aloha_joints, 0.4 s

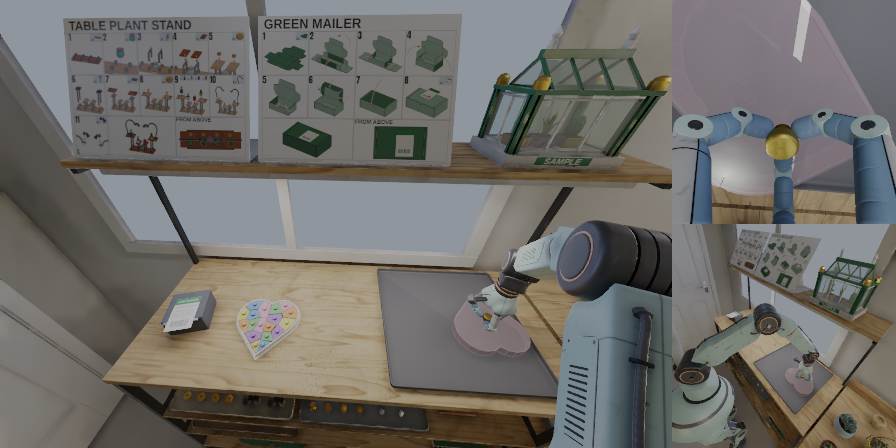R joints 26 44 89 3 43 -5, 501 -247 42, 0 0 -100, 92 -39 0, 19, tips 0 -19 132, 14 8 132, -15 8 132. Torso joints 313. Base. Camera 57 215 722, 81 5 -58, 6 -100 0
[0.450, 0.770, 1.547, 0.051, 0.751, -0.089, 0.13, 0.000, -0.019, 0.132, 0.014, 0.008, 0.132, -0.015, 0.008, 0.132, 0.313, 0.000, 0.000, 0.000]

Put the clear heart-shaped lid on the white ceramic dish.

[0.358, 0.648, 1.649, 0.034, 0.774, -0.235, 0.02, 0.000, -0.014, 0.129, 0.006, 0.003, 0.127, -0.007, 0.004, 0.127, 0.313, 0.000, 0.000, 0.000]
